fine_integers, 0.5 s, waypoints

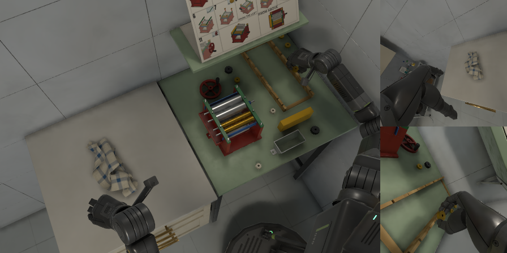R 317 -711 120, -6 -26 -96, 96 -28 1, 18, tips 15 30 124, 24 64 125, 6 63 125, -10 43 56, -22 42 51. L 595 152 387, 0 0 -100, -100 0 0, 96, tips 15 12 123, 21 -106 124, 4 -106 125, -13 -107 122, -28 -104 102. Base. Camera 310 200 1329, 22 -36 -91, -89 -45 -3
31727,-71092,11969,23666,17730,-3089,1827,1470,3028,12401,2395,6366,12521,589,6343,12517,-1011,4325,5583,-2195,4198,5109,59523,15230,38728,22211,-22207,-36,9600,1505,1200,12308,2111,-10565,12424,395,-10618,12530,-1256,-10690,12154,-2814,-10437,10222,0,0,0

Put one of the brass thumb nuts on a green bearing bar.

35636,-57061,16443,19802,21689,-2323,433,1562,4000,12133,2220,5751,12341,628,5965,12334,-1003,4284,5574,-2133,4114,5176,59556,15180,38724,22212,-22210,-19,9600,1503,1195,12310,2112,-10563,12425,394,-10616,12531,-1257,-10692,12153,-2815,-10436,10223,3,-2,-1
